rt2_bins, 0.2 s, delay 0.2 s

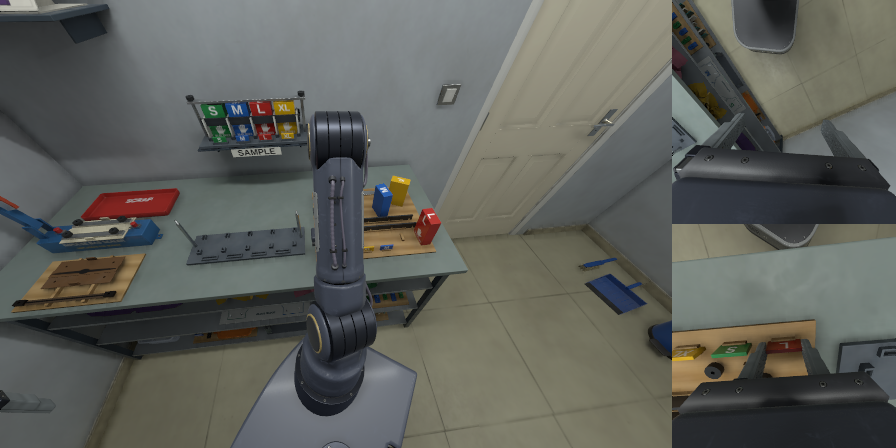R 246 -485 34, 2 -3 -100, 84 54 0, 49. L 409 175 302, 0 0 -100, 0 100 0, 110. Base. Head -63 49. Camera 7 -71 737, 29 -59 -75, -89 -45 0

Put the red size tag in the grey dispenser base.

0 129 128 133 128 128 128 165 128 128 128 128 128 128 0 128 128 128 128 128
